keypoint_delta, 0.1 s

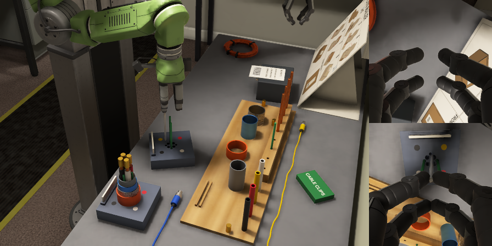R -36 656 933, 0 100 0, -11 0 99, 1, tips 18 -7 147, 18 10 146, -18 6 145, -18 -6 146. L 410 668 1502, 0 100 -1, 100 0 3, 15, tips 18 16 147, 18 -15 147, -18 -15 147, -18 15 147. Base. Camera 1626, 0 61 79, 100 0 0

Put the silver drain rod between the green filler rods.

R501507497498501505499501496t500506498i500492497m500495498r500505498 L500500500505500500496500500t500501499i500500500m500500500r500500500 B500500500
